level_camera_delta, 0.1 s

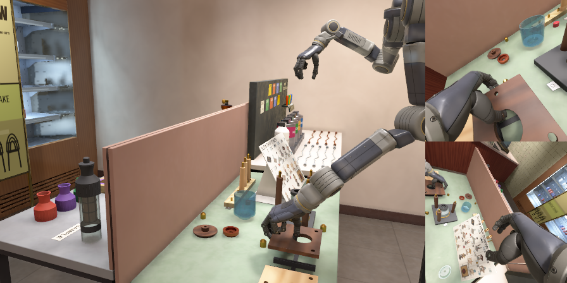R 419 18 1501, 0 100 0, -95 0 -32, 51, tips 15 14 125, 24 80 125, 6 79 125, -10 40 66, -22 39 59. L 219 491 936, 5 99 14, 93 1 -36, 55, tips 15 -11 125, 23 -81 125, 7 -81 125, -9 -40 59, -21 -39 53. Base. Camera 559, 0 21 98, 100 -1 0

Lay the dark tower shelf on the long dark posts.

R500500500t500500500m500500500r500500500l500500500 L491464510500500500485t501487499i500507500m500507499r500499498l500500499 B500500500
